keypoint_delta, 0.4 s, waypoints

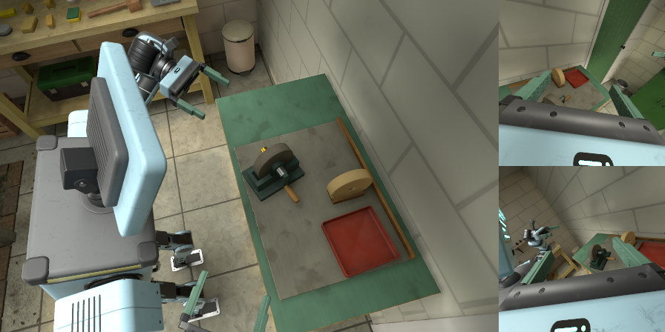R -62 577 67, 30 7 95, 90 31 -31, 110. L -129 587 528, 84 29 -46, -47 -2 -88, 110. Base. Camera 1922, -5 87 48, 100 6 0

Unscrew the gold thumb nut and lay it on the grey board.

R499499501500501501500501501 L499500501 B531449529
